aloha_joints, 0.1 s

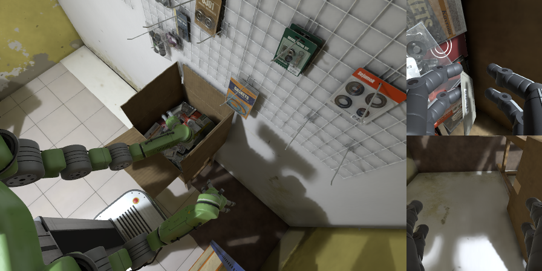R joints 11 -24 70 74 142 125 32, 522 -256 898, 34 4 -94, -10 99 0, 126, tips 18 -74 147, 18 74 147, -18 74 147, -18 -74 147. L joints -15 33 4 49 94 114 64, 611 247 780, 10 75 -65, 4 65 76, 30, tips 19 23 147, 18 -23 147, -18 -23 147, -18 23 147. Torso joints 674. Camera 369 -281 1913, 27 26 -93, 75 -66 3
[-0.269, 0.578, 0.062, 0.852, 1.638, 1.981, 1.115, 0.23, 0.019, 0.023, 0.147, 0.018, -0.023, 0.147, -0.018, -0.023, 0.147, -0.018, 0.023, 0.147, 0.188, -0.420, 1.217, 1.294, 2.478, 2.179, 0.551, 1.00, 0.018, -0.074, 0.147, 0.018, 0.074, 0.147, -0.018, 0.074, 0.147, -0.018, -0.074, 0.147, 0.674]

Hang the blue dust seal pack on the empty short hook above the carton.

[-0.271, 0.561, 0.066, 0.875, 1.640, 1.978, 1.150, 0.24, 0.019, 0.023, 0.147, 0.018, -0.024, 0.147, -0.018, -0.023, 0.147, -0.018, 0.023, 0.147, 0.188, -0.422, 1.218, 1.295, 2.478, 2.179, 0.551, 1.00, 0.018, -0.074, 0.147, 0.018, 0.074, 0.147, -0.018, 0.074, 0.147, -0.018, -0.074, 0.147, 0.674]
